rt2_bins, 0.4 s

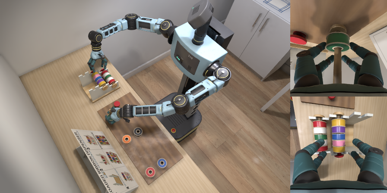R 545 -376 186, 25 31 -92, 97 0 26, 66, tips 19 -41 131, 19 41 131, -19 41 131, -19 -41 131. L 651 -73 69, 33 -54 -77, 85 52 0, 50, tips 19 31 131, 19 -35 131, -19 -15 128, -19 15 128. Base. Camera 860 524 1333, -33 -40 -86, -81 59 4

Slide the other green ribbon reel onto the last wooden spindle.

0 128 128 128 128 128 128 104 128 128 128 128 128 128 128 128 128 128 128 128 128 128 128 128 128 128 173 128 127 128 128 130 127 128 130 127 128 126 127 128 128 128
